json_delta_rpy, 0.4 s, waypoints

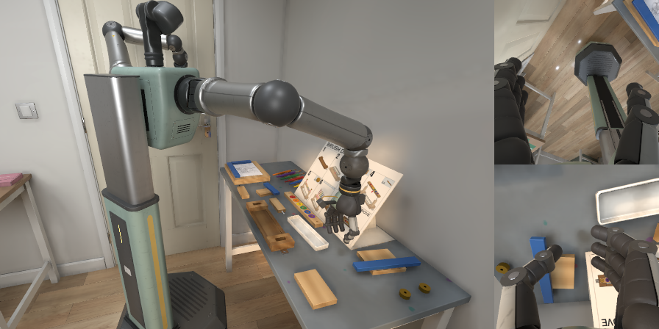R 187 -693 92, 1 1 -100, 63 78 1, 37, tips 0 -28 145, 23 26 147, 0 26 147, -23 26 147. L 397 277 395, 0 0 -100, 0 -100 0, 126, tips 0 76 145, 23 -74 147, 0 -74 147, -23 -74 147. Base. Camera -527 -842 575, 75 55 -36, 60 -80 1

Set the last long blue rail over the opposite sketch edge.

{"right": {"position": {"x": -8.1, "y": -102.0, "z": -18.0}, "rotation": {"roll": 0.1, "pitch": -0.1, "yaw": -6.5}, "grip": 0.30, "thumb": {"thumb_x": 0.0, "thumb_y": -0.2, "thumb_z": 0.0}, "index": {"index_x": 0.0, "index_y": 0.8, "index_z": 0.7}, "middle": {"middle_x": 0.0, "middle_y": 0.1, "middle_z": -0.1}, "ring": {"ring_x": 0.0, "ring_y": 0.5, "ring_z": 0.2}}, "left": {"position": {"x": 0.8, "y": -0.2, "z": -0.4}}, "base": {"forward": -0.1, "left": 0.0, "turn_left": 0.0}}
